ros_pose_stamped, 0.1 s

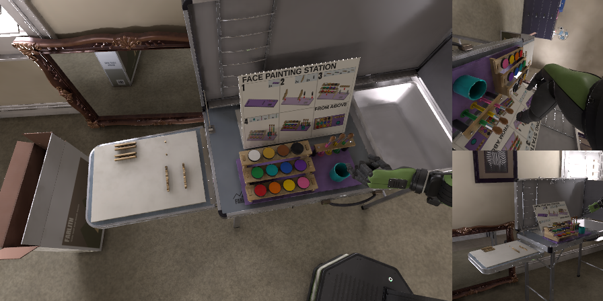R 446 -366 989, 54 -68 -50, 75 66 -8, 38, tips 15 10 125, 15 83 125, 6 44 74, -10 40 66. Base. Camera 712 29 1691, 17 -37 -91, -93 -37 -2
pose: {position: {x: 0.4462, y: -0.3662, z: 0.9892}, orientation: {x: 0.339, y: 0.798, z: -0.237, w: 0.438}}
gripper: {position: 0.0380}
thumb: {thumb_x: 0.0148, thumb_y: 0.0103, thumb_z: 0.1248}
index: {index_x: 0.0151, index_y: 0.0831, index_z: 0.1253}
middle: {middle_x: 0.0060, middle_y: 0.0435, middle_z: 0.0741}
ring: {ring_x: -0.0099, ring_y: 0.0402, ring_z: 0.0657}
base: {forward: 0.0000, left: 0.0000, turn_left: 0.000}

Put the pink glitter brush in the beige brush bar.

pose: {position: {x: 0.4409, y: -0.3614, z: 0.9930}, orientation: {x: 0.340, y: 0.798, z: -0.237, w: 0.437}}
gripper: {position: 0.0381}
thumb: {thumb_x: 0.0149, thumb_y: 0.0103, thumb_z: 0.1248}
index: {index_x: 0.0152, index_y: 0.0833, index_z: 0.1253}
middle: {middle_x: 0.0058, middle_y: 0.0439, middle_z: 0.0734}
ring: {ring_x: -0.0099, ring_y: 0.0402, ring_z: 0.0658}
